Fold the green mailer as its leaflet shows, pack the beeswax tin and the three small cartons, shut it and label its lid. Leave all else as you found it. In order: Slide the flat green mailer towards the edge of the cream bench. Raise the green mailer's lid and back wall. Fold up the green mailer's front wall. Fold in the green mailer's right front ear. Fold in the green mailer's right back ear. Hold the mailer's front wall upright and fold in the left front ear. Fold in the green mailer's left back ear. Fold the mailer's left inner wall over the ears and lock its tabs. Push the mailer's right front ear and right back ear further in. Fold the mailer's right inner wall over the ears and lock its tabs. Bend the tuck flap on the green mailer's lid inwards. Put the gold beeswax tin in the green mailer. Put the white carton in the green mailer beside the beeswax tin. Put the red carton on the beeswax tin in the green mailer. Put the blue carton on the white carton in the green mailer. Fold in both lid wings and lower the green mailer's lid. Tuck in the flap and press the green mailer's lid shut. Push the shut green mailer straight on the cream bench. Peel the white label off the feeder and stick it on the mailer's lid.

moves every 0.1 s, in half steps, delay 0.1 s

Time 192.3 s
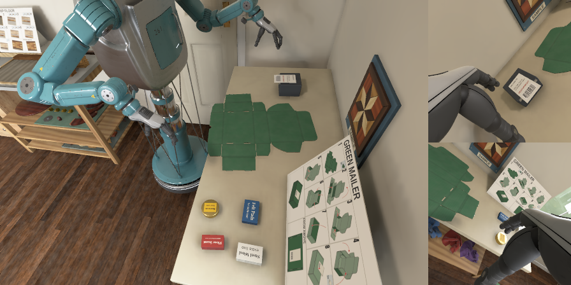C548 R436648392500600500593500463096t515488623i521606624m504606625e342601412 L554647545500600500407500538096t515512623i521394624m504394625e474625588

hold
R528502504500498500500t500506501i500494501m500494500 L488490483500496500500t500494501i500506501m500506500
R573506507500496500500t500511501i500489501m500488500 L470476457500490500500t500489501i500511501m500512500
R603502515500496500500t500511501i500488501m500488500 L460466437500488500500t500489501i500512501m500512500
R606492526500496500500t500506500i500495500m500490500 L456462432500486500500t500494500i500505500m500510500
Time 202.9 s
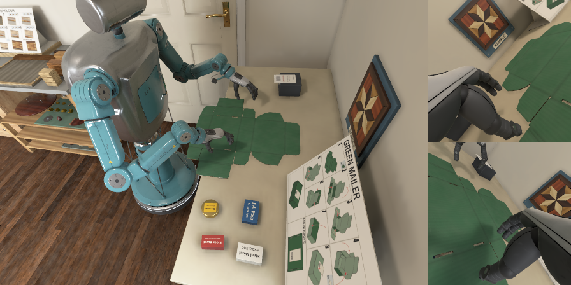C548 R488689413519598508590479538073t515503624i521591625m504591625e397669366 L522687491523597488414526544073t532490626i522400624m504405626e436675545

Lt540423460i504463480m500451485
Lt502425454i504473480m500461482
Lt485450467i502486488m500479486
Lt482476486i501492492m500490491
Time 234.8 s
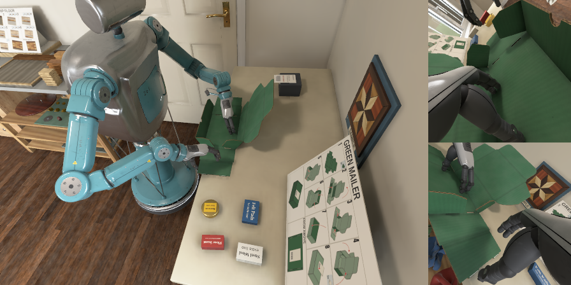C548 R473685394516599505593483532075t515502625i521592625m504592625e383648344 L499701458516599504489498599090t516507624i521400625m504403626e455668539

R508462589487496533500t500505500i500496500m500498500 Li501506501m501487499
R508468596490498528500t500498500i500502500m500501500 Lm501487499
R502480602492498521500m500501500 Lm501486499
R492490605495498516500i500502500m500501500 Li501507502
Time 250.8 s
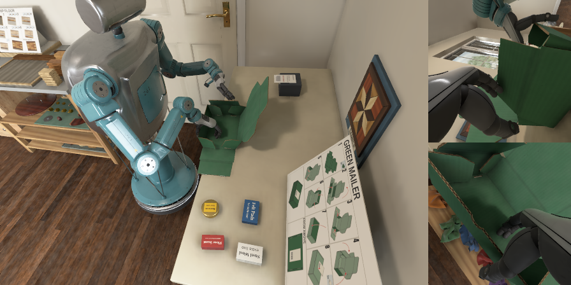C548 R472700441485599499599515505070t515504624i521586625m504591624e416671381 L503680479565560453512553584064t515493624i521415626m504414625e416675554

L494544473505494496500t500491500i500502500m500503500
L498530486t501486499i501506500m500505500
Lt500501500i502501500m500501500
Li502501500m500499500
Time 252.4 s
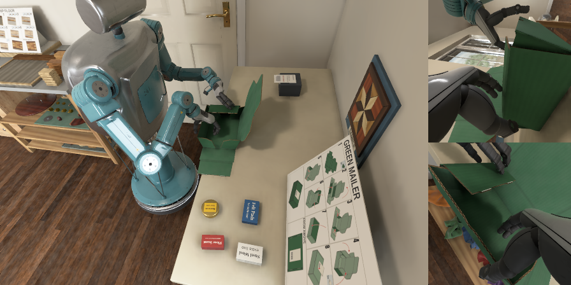C548 R470687438480598497597520515074t515503624i521591625m504592626e422668381 L503686477568559456511551585062t515491624i522412626m504416625e413676553

R511412480502472508500t500501500e568432454 Li500512500
R516446478523490501500t500505500i500497500m500498500e518446430
R520478477544508495500t500501500i500498500e455486428 Li501512499
R522496475555518489500t500503500i500497500e417516440 L501506504
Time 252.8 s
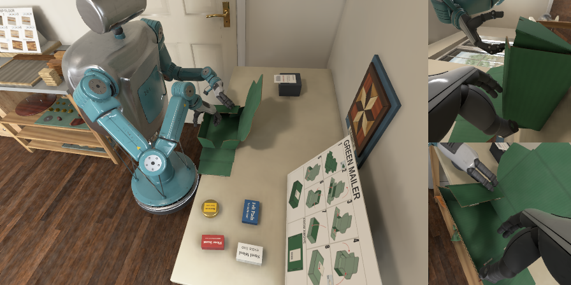C548 R474675434480597510595517526070t515505624i521589625m504591625e426659369 L503686477568559456511551585061t515491624i521414626m504416625e413676553

R524500476557520489500t500499500i501500500e404524454 Li501511499
R525502478555520489500t500499500i500501500
R523504478555520489500i500501500
R521506479555520487500
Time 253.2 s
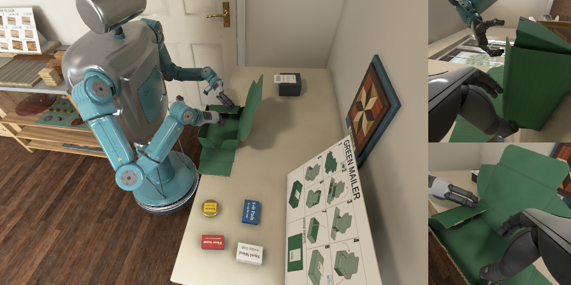C548 R479674431492586550599500516071t515505625i521590625m504590625e407663361 L503686477568559456511551585060t515491624i521416625m504416625e413676553

R521506479555520487500
R521506481555520489500
R519510482555518489500
R516518485557516489500 Li501508500
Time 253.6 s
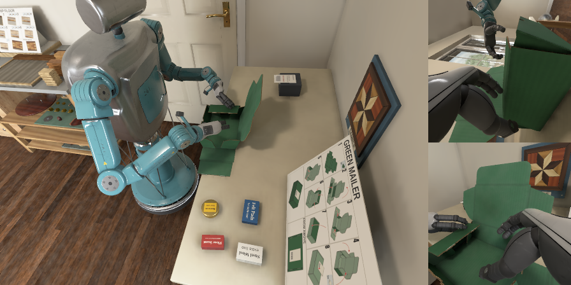C548 R484674428507559580599489500071t515504625i521590625m504590625e391667362 L503686477568559456511551585060t515491624i521416625m504416625e413676553

R512526486558512491500e454524535
R508538485558508493500e464542567
R505544488554504492500e476548591
R500540494536502493500
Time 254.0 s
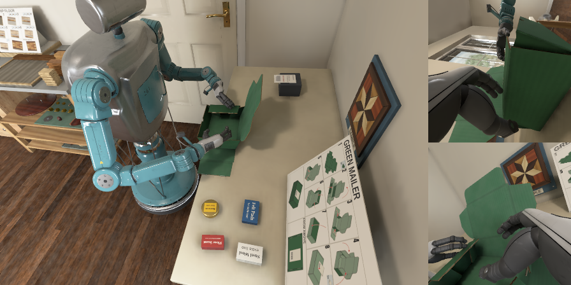C548 R486680426515521597598485488071t515504625i521590625m504590625e384674374 L503686477568559456511551585060t515491624i521416625m504416625e413676553

R499530498515500495500t500503500i500496500m500497500
R501522502504500499500t500504500i500495500m500495500 Li501508500
R501514504t499507500i500492500m500492500
R501514504498500499500t496504500i500495500m500495500 Li501507500
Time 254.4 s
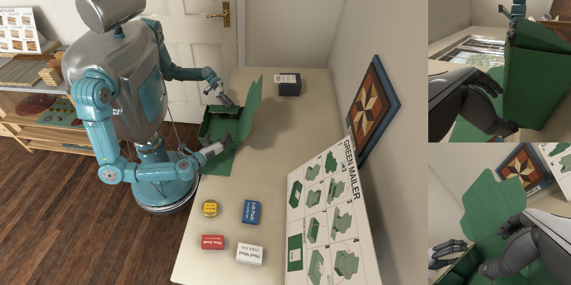C548 R486684425516514598598485486062t520509625i521585625m505586625e384677380 L503686477568559456511551585060t515491624i521416625m504416625e413676553

R499514504499500496500t495506500i500493500m500493500
R500514506499498496500t495509500m499489500
R499514509t495510500i500492500m499488500 Li502505500
R499514509499498498500t494510500i500489500m499488500 Li502503500
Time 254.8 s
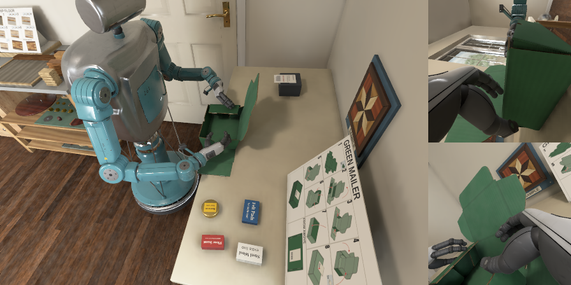C548 R486685426516514598598482487041t520521625i521578625m505575625e384677382 L503687477568559457511551586058t515491624i521420625m504416625e413676553

R499514509499500498500t495501499i500497500m499499500 L501504502502500499500i501501500
R500512506499500498500t496506498i500493499m499498499 Li501499500
Rt497511497i500491498m499495499 Li500498500
Rt496510497i500490498 Li501497500
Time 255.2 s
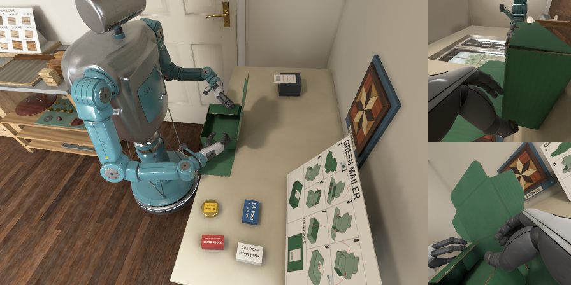C548 R486686427516514598597480487023t519531623i521568625m505569625e384678383 L503687477568559457511550586058t515491624i522420625m504416625e413676553

Li500497500
Ri500496500m499497500 Li500497500
Rt499498501i500499501m499499500
Rt499494502i500502501m499501500 Li500498500
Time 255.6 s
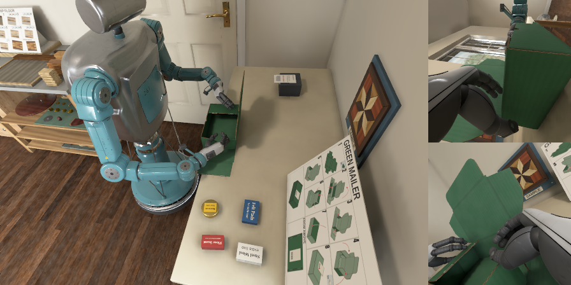C548 R486686427516514598597480487010t517538621i521561624m505564624e384678383 L503687477568559457511550586060t515491624i521417625m504416625e413676553

hold
Rt499493502i500503501 Li500498500
Rt498494502m500502501 L501506489510500499500
Rt498494502i500502501 L501512475525500499500t500499500i500501500m500501500
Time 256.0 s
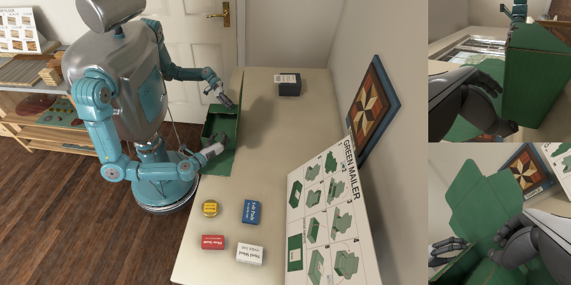C548 R486686427516514598597480486016t517534623i521565625m504565624e384678383 L503687477568560458511548587061t515491624i521415625m504416625e414676553

Rt498494501 L501516475532500496500t500497500i500503500e515512474
Ri500501500 L502518487532500496500t500492500i500506500m500502500e513510473
Ri500501500 L503518497533500498500m500502500
Rt497495501m499502500 L504518499533500498500t500495500
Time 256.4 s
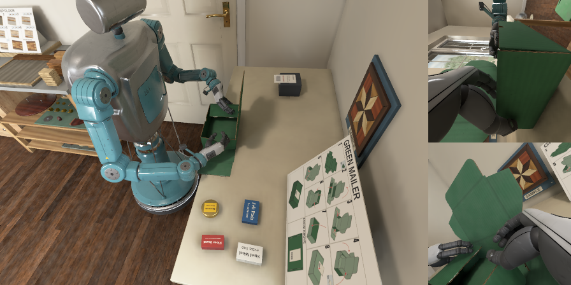C548 R486686427516514598597480486019t518532623i521566625m505565625e384678383 L503691474570567473512526596052t515485625i521419625m504417625e417678548

L504518501530500497500t500495500i500505500m500504500
Rt497495501 L505518503525500499500t500496499i500505500m500504500
L506516505518498499500t500496499i500505500m500504500
L506514505515498500500t500496500i501505500m500504500
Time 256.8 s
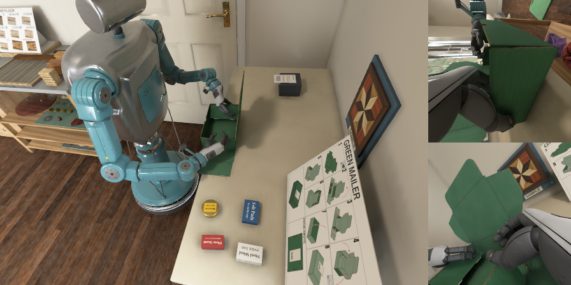C548 R486686427516514598597481487020t518532624i521566625m504566625e384678383 L504694475571569486512508599043t515480624i520422625m504421625e419678546

L503514503513498500500t500497500i501505500m500504500
L502514499512498498500t500497500
L501512502508498500500t500496500i500505500m500503500
L500510506m500503500
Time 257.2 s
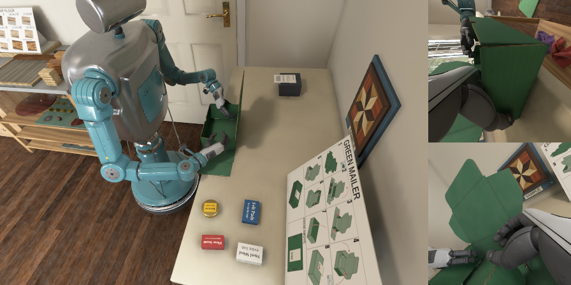C548 R486686427516514598597481487020t518532624i521566625m504567625e384678383 L504697475571569492511500599036t515477624i521426625m504425625e420679544

L501508510t500497500i500505500m500503500
L501506510t500496499i500505499m500504499
L503504510t500495499i500506499m500504499
L503502510t500494499i500507499m500504500
